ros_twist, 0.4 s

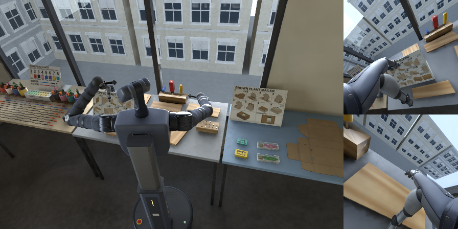R 716 -378 850, 0 0 -100, 94 -35 0, 96, tips 15 -35 108, 21 128 109, 4 129 110, -12 129 106, -30 122 87. L 445 315 1223, 0 0 -100, -100 0 0, 96, tips 15 12 123, 21 -106 124, 4 -106 125, -13 -107 122, -28 -104 102. Base. Camera -882 -270 2225, 74 8 -67, 4 -100 -8

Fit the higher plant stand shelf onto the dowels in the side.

right_twist: {linear: {x: 0.000, y: -0.001, z: -0.013}, angular: {x: 0.00, y: 0.00, z: 0.00}}
right_gripper: {position: 0.096}
right_thumb: {thumb_x: 0.000, thumb_y: 0.003, thumb_z: 0.001}
right_index: {index_x: 0.000, index_y: -0.003, index_z: 0.003}
right_middle: {middle_x: 0.000, middle_y: -0.002, middle_z: 0.002}
right_ring: {ring_x: 0.000, ring_y: 0.001, ring_z: 0.000}
right_little: {little_x: 0.000, little_y: 0.001, little_z: -0.002}
left_twist: {linear: {x: 0.000, y: 0.000, z: 0.000}, angular: {x: 0.00, y: 0.00, z: 0.00}}
left_gripper: {position: 0.096}
left_thumb: {thumb_x: 0.000, thumb_y: 0.000, thumb_z: 0.000}
left_index: {index_x: 0.000, index_y: 0.000, index_z: 0.000}
left_middle: {middle_x: 0.000, middle_y: 0.000, middle_z: 0.000}
left_ring: {ring_x: 0.000, ring_y: 0.000, ring_z: 0.000}
left_little: {little_x: 0.000, little_y: 0.000, little_z: 0.000}
cmd_vel: {linear: {x: 0.000, y: 0.000}, angular: {z: 0.000}}
